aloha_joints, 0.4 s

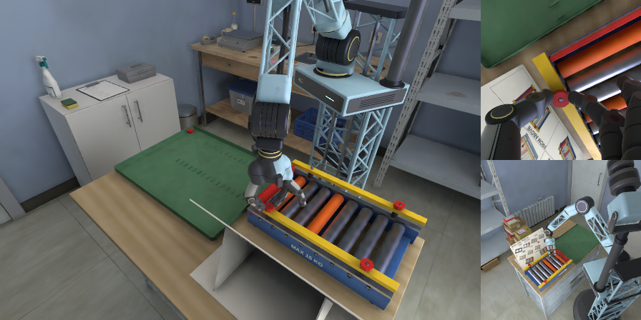R joints -26 44 18 101 -18 39 -123, 571 433 129, -4 0 -100, -100 5 4, 21, tips 0 -23 175, 30 94 176, 0 21 178, -30 95 176. Torso joints 626. Base. Camera 860 931 715, -30 -74 -60, -93 38 0
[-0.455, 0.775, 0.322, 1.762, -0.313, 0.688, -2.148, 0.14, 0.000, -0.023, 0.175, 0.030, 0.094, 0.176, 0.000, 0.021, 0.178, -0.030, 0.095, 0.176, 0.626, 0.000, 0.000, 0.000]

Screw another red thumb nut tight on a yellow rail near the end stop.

[-0.460, 0.775, 0.321, 1.759, -0.316, 0.686, -2.145, 0.16, 0.000, -0.025, 0.175, 0.030, 0.095, 0.176, 0.000, 0.022, 0.177, -0.030, 0.096, 0.176, 0.626, 0.000, 0.000, 0.000]
